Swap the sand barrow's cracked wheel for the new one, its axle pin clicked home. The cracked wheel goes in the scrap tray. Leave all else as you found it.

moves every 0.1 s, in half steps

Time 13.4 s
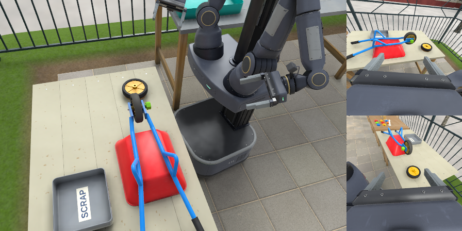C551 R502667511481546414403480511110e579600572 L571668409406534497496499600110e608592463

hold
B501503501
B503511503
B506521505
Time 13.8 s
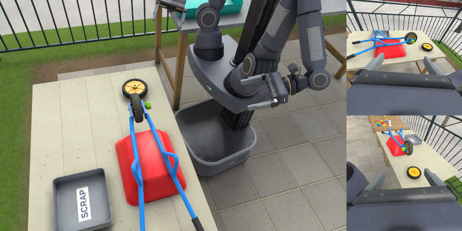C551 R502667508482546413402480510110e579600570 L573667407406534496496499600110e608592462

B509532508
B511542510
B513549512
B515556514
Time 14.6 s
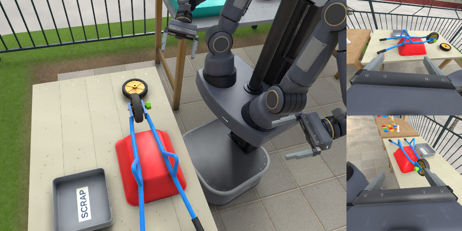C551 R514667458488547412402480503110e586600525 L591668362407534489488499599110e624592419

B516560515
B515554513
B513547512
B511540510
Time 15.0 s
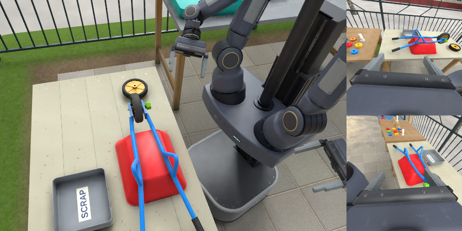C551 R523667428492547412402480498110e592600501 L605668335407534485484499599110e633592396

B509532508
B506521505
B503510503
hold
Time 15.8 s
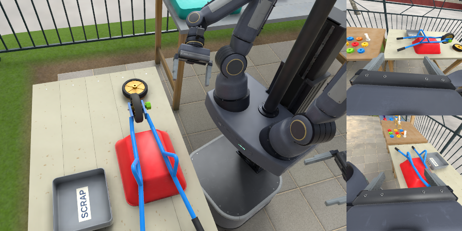C551 R526667419493547412402480497110e594600491 L609668328408534484482499598110e637592387

hold
R496500502 L491502508503500499500
R491502504500498500496 L478506518506502497495
R484506507501498498500 L459512532512504495500
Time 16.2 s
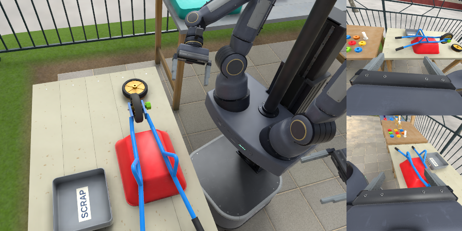C551 R525668420494547412402480496110e592600491 L607668330408536485483497598110e637593389

R478510510502498497491 L440518544517504494489
R467512513502496497500 L421522558521506491500
R459514516504494498484 L407526571527508490483
R451518521505494496500 L402528575529508489500e494512559
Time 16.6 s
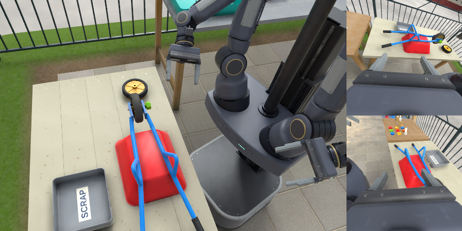C551 R518670423498548412402482493094e582597490 L590673342410543496487482597092e636594401

R446520522505494496493 L401528577529506489494e500512544
R440522525503492495500 L400528579530506487500e515508522
R439522527503492495492 L401528577529508489494e528500488
R440522525506492494500 L403528574528508491500e531492449
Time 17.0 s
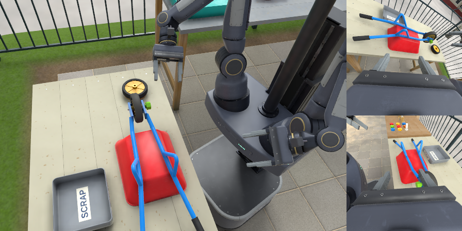C551 R504676429506551414402487486079e563596488 L566681361415551513489460591080e638596405

R442520522506492494493 L407524571528506491493e541486395
R452518519504494498500 L425518559523506492500e536486376
R467512513503496499500 L448512542515504495500e516496387
R475508511503496499500 L458510534514502496500e506504384
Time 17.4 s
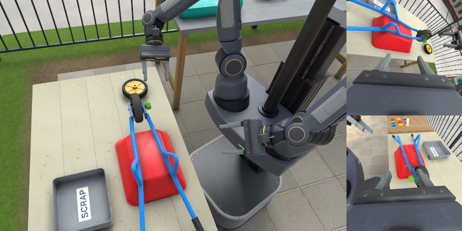C551 R494679433511553416402490481072e549598487 L551685373419554523490447584073e645593382

R477508512502498497500 L457506531513502498500e506518356
R475510511502498497492 L456504528513504498494
R476508509501496498500 L460506530511504497500
R476508509503496499500 L464510530512504495500
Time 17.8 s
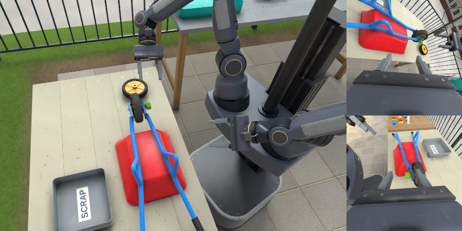C551 R488681435514554417403493478064e541600486 L542686379421553531490440579067e644601348

R477508512 L467512534513504494500
R477508512501498498500 L464510530510502494500
R475508511502496497493 L461510533511502497494
R467514513502494497500 L441514547517504494500
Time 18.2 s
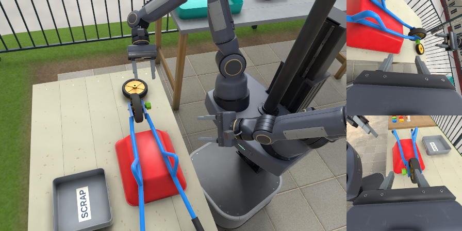C551 R482683438517555419403495476057e535602485 L533689387424553537489433573061e630604339

R456520516504494498496 L421520563524506491495e374524479
R456524509505494496500 L410524573527506490500e363530494
R464526503503494495500 L408526577526506492496e365544495
R472526496502496497500 L407526578526508492500e372562490
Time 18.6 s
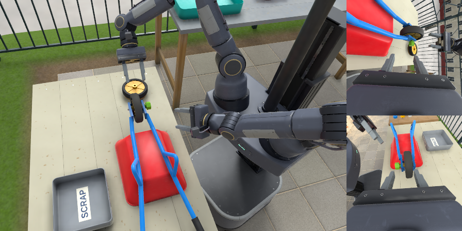C551 R473689439523557421404499471053e523608483 L512696402430551551487421560052e601611336

R482522492503496499497 L412526574523506492500e386572490
R489516491 L424522565520504493500e404570494
R492510493500498500500 L441516551516504495500
R498506496 L460508535511502497500
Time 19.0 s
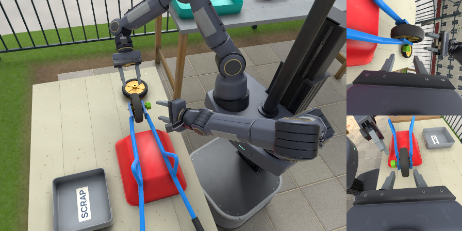C551 R470693438525557422405500469050e518611482 L497701415435547560484415550052e580626335

R499504497 L474504522507500499497
R501502498 L489500512504500500500
R501500498501500498500 L495500504
hold
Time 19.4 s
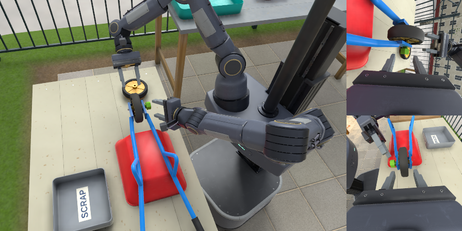C551 R470694438525557422405500469050e517612482 L494702418436546561484414548049e576630335

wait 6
R505496498 L504496500
hold
hold
L503498499
hold
hold
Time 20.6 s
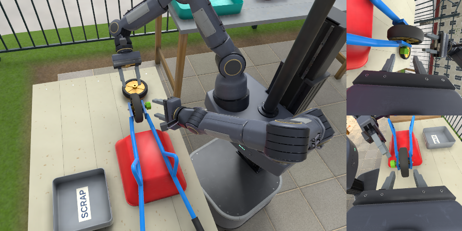C551 R470693437526557422405500469050e518612482 L494701418435546561484414548049e576629335

R506504494 L497502505
R509510484 L489508512
R512518470 L478516522
R514524460 L472520530
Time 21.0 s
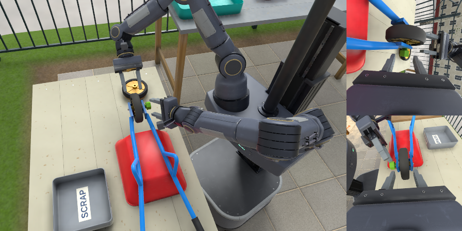C551 R472697433526557422405501469050e517612481 L490704421435546561484414548049e572631338

R514522464 L474518526
R510516474 L480512519
R507508483 L490506510
R505504491 L497502505
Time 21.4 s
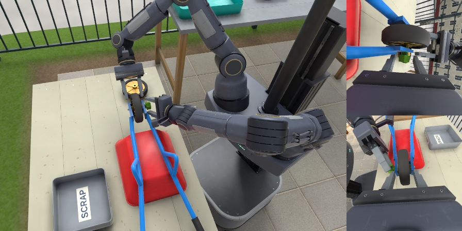C551 R473700428526557422405500469050e516613480 L486707425436546561484414548049e567633343

L502500501
hold
hold
R503498499499500502460 L503498499500500500460
R503498499499500502460 L503498499500500500460
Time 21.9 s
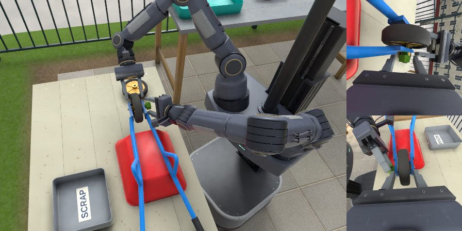C551 R473700428525557422405500469049e515613480 L486707425436546561484414548049e567633343

R503498499500500500460 L503498499500500500460
R502498501500500500460 L503498499500500500460
R502498501500500500472 L502498501500500500472
hold
R503498499
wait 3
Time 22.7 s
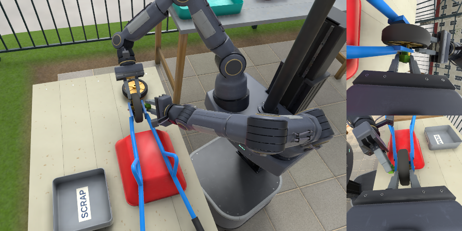C551 R473700428525557422405500469027e515613480 L486707425436546561483414548026e567633343

hold
L511498501e502492505
L520498505e505484512
L529498510
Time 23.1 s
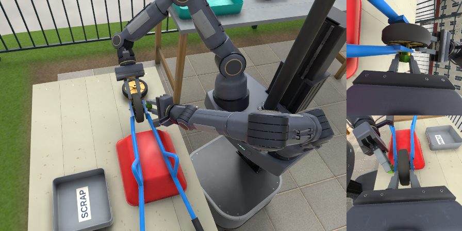C551 R474700428527557422405501468027e515613480 L487707425435546561483414548026e567632344

L537498512
L544498516
L549498519
L551498520
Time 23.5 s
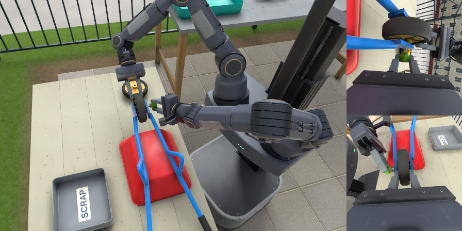C551 R476700428530556423406502466028e515613479 L492707427434546560483414547026e569627349

L551498520
L547498518
L544498516e508482514
L536498514e507484516
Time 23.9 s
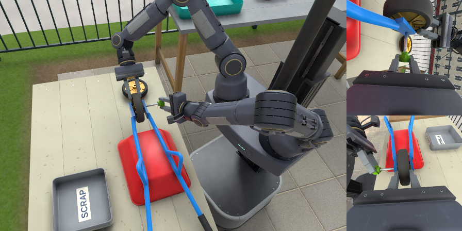C551 R474700428527557422405501468027e515613479 L500707430435546561483414548026e570622352

L514498503e503490511
Le500498504
hold
hold
R500488500 L504498500
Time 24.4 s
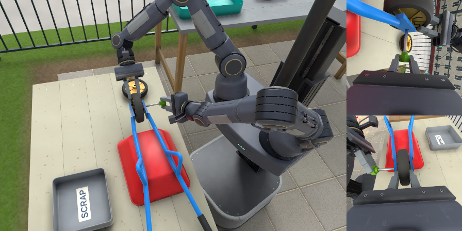C551 R474700428527557422405500468027e515613479 L501707430436546561483414548026e571621354

R500474500 L506498501
R502452501
R501436503 L504500500500500500500
R501420507500500500500
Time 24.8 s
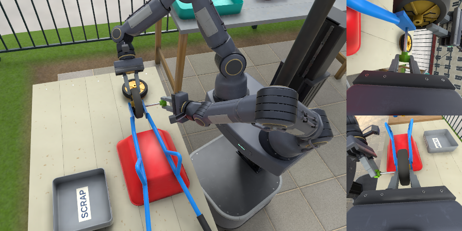C551 R473692428525557422405500470027e520609480 L502707430436546561484414548026e571621354

R497408505
R489414487500494509500
R481432461501490519500
R470472428501486531500
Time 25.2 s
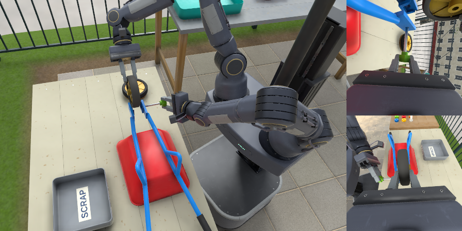C551 R470675425524559423406494466027e526605480 L502707430436546561484414548026e571621354

R461504399501482539500
R459522387501480542500
R457524386502480545500
R458524388502480545500
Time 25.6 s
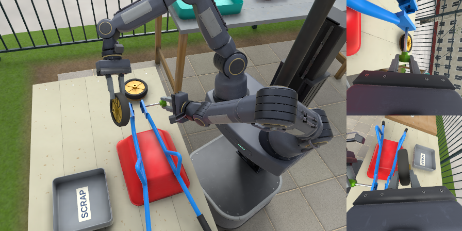C551 R461678402516567427418468452027e519608472 L502707430436546561484414548026e571621354

R457522386500480544500
R457522386500480544500
R457524386502480545500
R458528384501480542500
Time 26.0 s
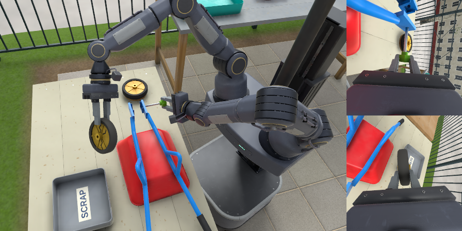C551 R451683377504571430442445440027e511615458 L502707430436546561484414548026e571621354

R460532388501482539500
R464538390502484538500
R467542389501484535500
R472548392501486531500
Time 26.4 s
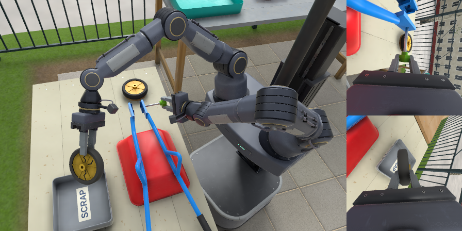C551 R442691353494572431467433433027e505626441 L502707430436546561484414548026e571621354

R476550401500488528500
R480542422501490523500
R485534441500494516500
R491524458500496512500
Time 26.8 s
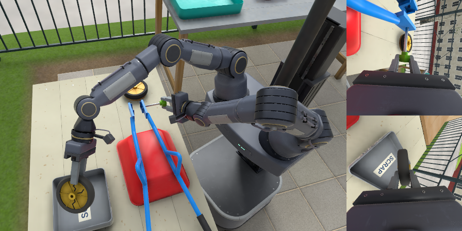C551 R438700335488571431483430431027e502640427 L502707430436546561484414548026e571621354

R496516475501498507500
R498506487
R501502494499500502500
hold
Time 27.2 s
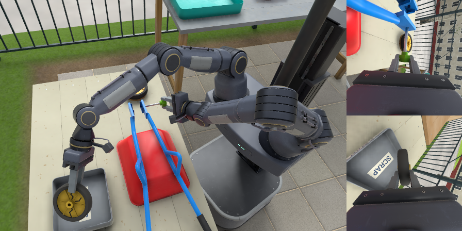C551 R437703331486571431486429431027e502644423 L502707430436546561484414548026e571621354

hold
hold
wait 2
R502508501
R503520499
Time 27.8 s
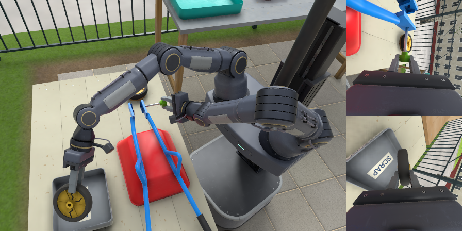C551 R437703331486571431486429431027e502645423 L502707430436546561484414548026e571621354

R503534499
R503540499
R502534501
R503522499
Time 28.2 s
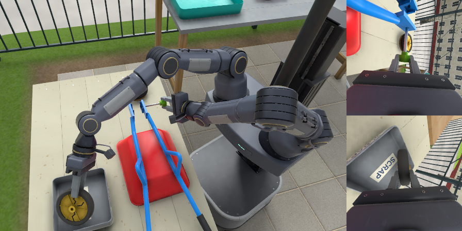C551 R437711331486571431486429431027e501648423 L502707430436546561484414548026e571621354

R503510499
R503504499500498500513
hold
R502498501500500500500
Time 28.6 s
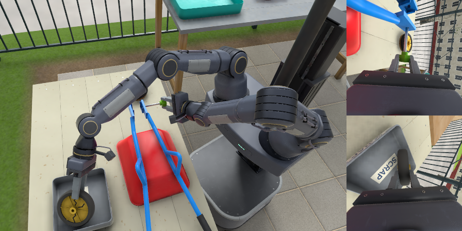C551 R437713330487571431487429431027e500650423 L502707430436546561484414548026e571621354

hold
hold
hold
R503500502500500500507
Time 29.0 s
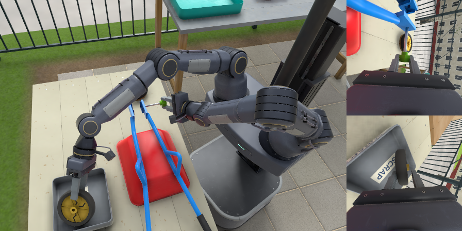C551 R437713330487571431486429431040e500650423 L502707430436546561484414548026e571621354

R502510504
R503520506500500500507
R505534507
R504542509
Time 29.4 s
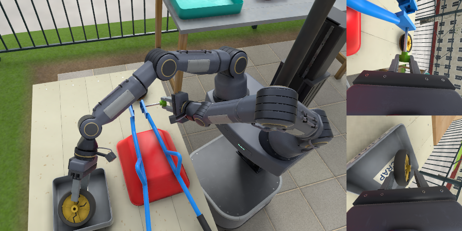C551 R437718331487571431486429431055e499651423 L502707430436546561484414548026e571621354

R503538506
R502526504
R503516502
R502508501
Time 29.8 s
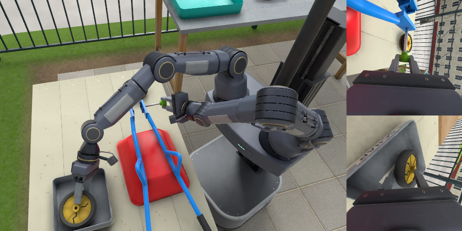C551 R437724332487571431486429431055e498654424 L502707430436546561484414548026e571621354

R502500501
hold
hold
hold
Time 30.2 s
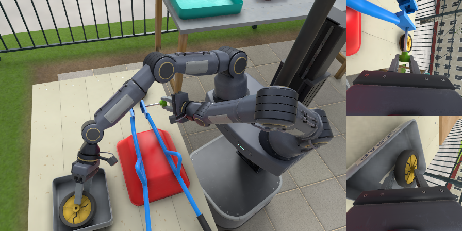C551 R437725332487571431486429431055e498654424 L502707430436546561484414548026e571621354

R504488509
R507478520
R509462537
R508448551498502499497
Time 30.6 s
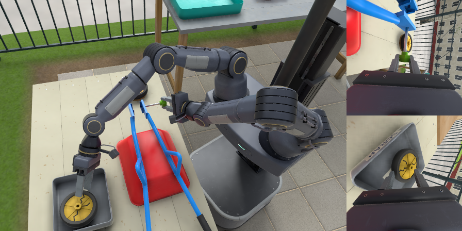C551 R438719338487571430486429431055e498648428 L502707430436546561484414548026e571621354

R502434565495512493500
R493428577490522485493
R483426587482536476500
R478428600477548468497
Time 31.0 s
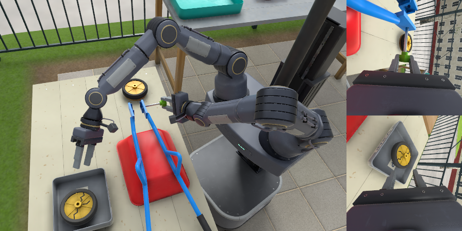C551 R436704356480565427462426444044e499633444 L502707430436546561484414548026e571621354

R489442613474552465500
R506458619474550465500
R516470622478546467500
R522476623477546468495
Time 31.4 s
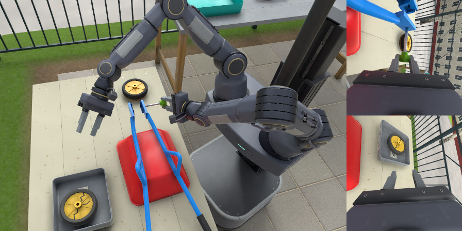C551 R437695382468558425429433479040e506621466 L502707430436546561484414548026e571621354

R525484622478544469500
R526490625480544470500
R526496625479542472500
R527504623479538472497
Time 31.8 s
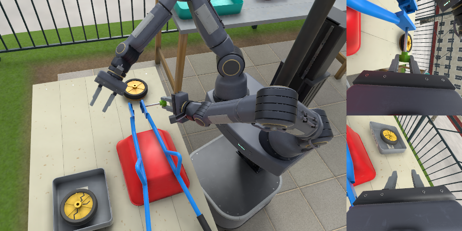C551 R441694406457555428415448511040e517614486 L502707430436546561484414548026e571621354

R527512626481538473500
R528518624483536477500
R528524621485532478500
R528530624483532477497
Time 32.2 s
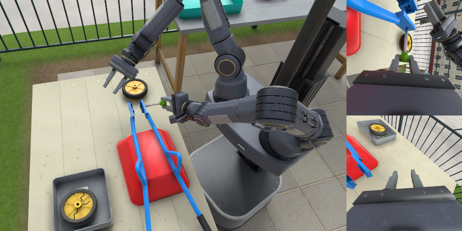C551 R447698434448554434414468541037e528610495 L502707430436546561484414548026e571621354

R530532618484532479500
R531538619484532479497
R532544615486528480500
R529550604488526481500
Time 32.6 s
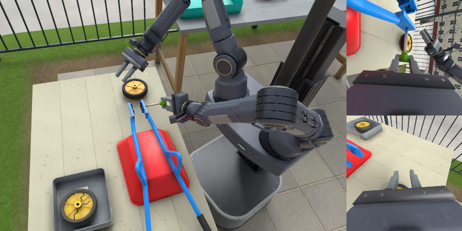C551 R454708463441555441424489564031e532609499 L502707430436546561484414548026e571621354

R526548584490522485500
R522544566493516489497
R515530543495512493500
R511520529497508494500
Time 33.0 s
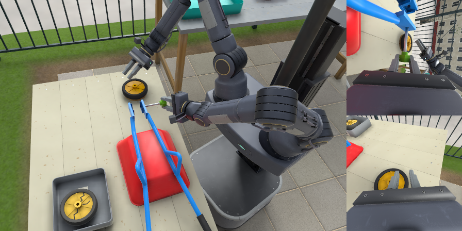C551 R458716476439557445432499574028e530613504 L502707430436546561484414548026e571621354

R506508513
R504502505
hold
R502498501
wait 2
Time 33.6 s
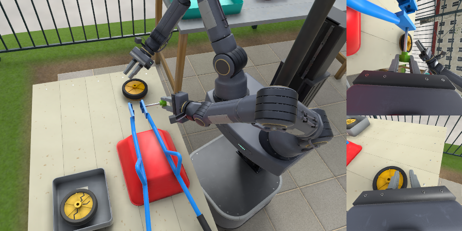C551 R458717477439557445432500574028e530614505 L502707430436546561484414548026e571621354

R501506498
R501516498
R501522498
R503526499
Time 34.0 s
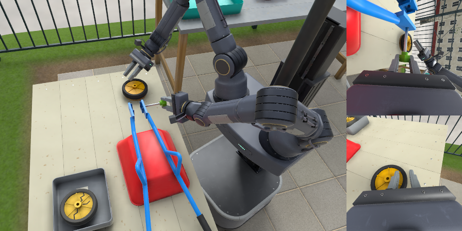C551 R458720477439557445433500574028e528616506 L502707430436546561484414548026e571621354

R503524499
R501518498
R501508498
R503504499
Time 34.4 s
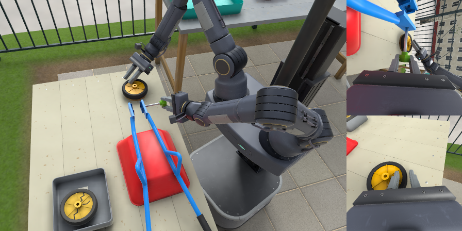C551 R458725477439557445432500574028e525619508 L502707430436546561484414548026e571621354

hold
hold
R502502501501500498473
hold
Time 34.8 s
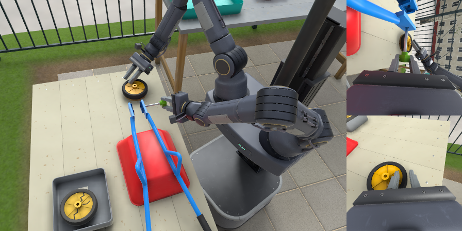C551 R458725477440557444432500574028e525620508 L502707430436546561484414548026e571621354

hold
hold
R503502499500500500500
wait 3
R503490499
